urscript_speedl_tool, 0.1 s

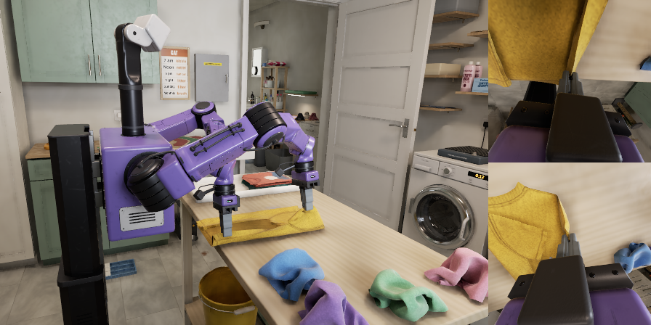R 226 416 1066, 14 98 -14, 39 -18 -90, 3. L -44 474 974, 8 98 -17, 39 -18 -90, 5. Base. Camera 1357, 1 24 97, 100 -2 0

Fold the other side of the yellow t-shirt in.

speedl(in_tool([0.002, -0.128, -0.033, -0.23, 0.12, 0.02]), a=5) # right
rq_move(254) # right
speedl(in_tool([0.000, -0.041, -0.011, -0.22, 0.00, 0.00]), a=5) # left
rq_move(236) # left
set_base([0.000, 0.000, 0.00])
